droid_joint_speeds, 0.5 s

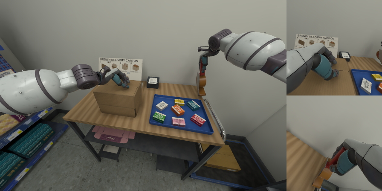R joints 119 51 -81 68 60 -73 29, 932 -524 228, -6 -17 -98, 97 -25 -1, 18, tips 23 39 153, 30 76 154, 6 77 155. L joints 107 56 -80 118 47 -43 91, 760 71 217, 19 -63 -75, -98 -6 -20, 23, tips 22 -38 153, 30 -81 155, 6 -81 154. Torso joints 429. Base. Camera 224 -7 535, 79 -4 -61, -6 -100 0

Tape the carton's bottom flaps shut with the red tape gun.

[0.18, -0.04, 0.11, 0.09, 0.13, -0.15, -0.12, 0.98, 0.000, 0.000, 0.000, 0.000, 0.000, 0.000, 0.000, 0.000, 0.000, 0.01, 0.00, 0.00, 0.00, 0.00, -0.01, 0.00, 0.78, 0.000, 0.002, -0.002, 0.000, -0.002, 0.000, 0.000, 0.000, 0.000, -0.003, 0.000, 0.000, 0.000]
